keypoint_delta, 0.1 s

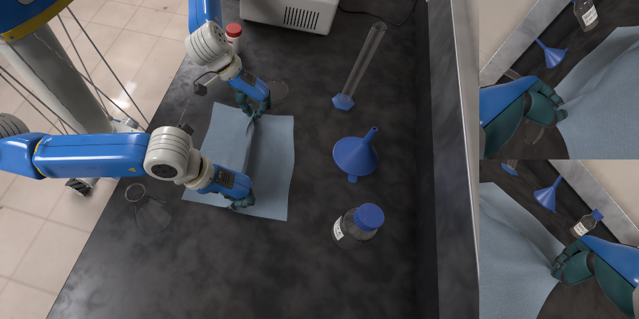R -5 624 243, 3 100 0, 98 -3 -18, 0, tips 16 44 122, 21 56 124, 4 56 123. L 40 623 481, 2 100 0, -98 2 18, 0, tips 16 -42 122, 21 -56 125, 4 -56 124. Camera 658, 1 88 48, 100 -1 0

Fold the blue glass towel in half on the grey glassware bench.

R501498500t501512495i499490496m500499500 L500499501t501488495i500510496m500504498
